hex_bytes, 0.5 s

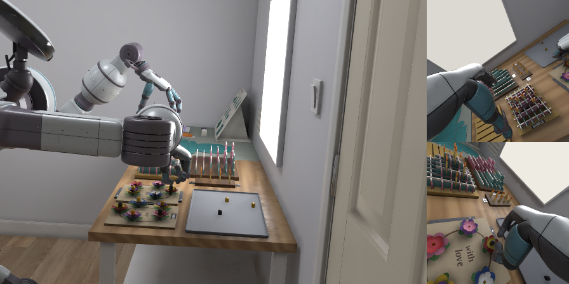R -97 493 1822, 0 100 0, 71 0 70, 5, tips 24 40 134, 27 75 136, 9 54 84. L -199 296 2175, 0 100 0, -100 0 2, 119, tips 21 14 152, 30 -130 154, 6 -130 154. Camera 538, 1 18 98, 100 -7 0

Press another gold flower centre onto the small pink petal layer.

3D8A6C7DF800800800F3180080080080080080080080583E8007FF800800800800000800800800800800800800800800
